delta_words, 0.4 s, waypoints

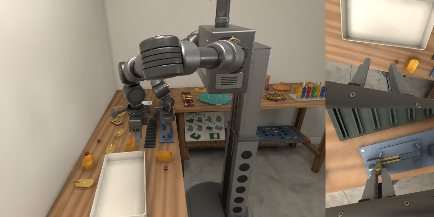R 4 693 1110, -1 100 0, 1 0 100, 9. L -119 478 704, -1 100 0, 1 0 100, 40. Base. Camera 762, -2 43 90, 100 4 0

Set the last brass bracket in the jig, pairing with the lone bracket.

R down 1 open 12 L right 0
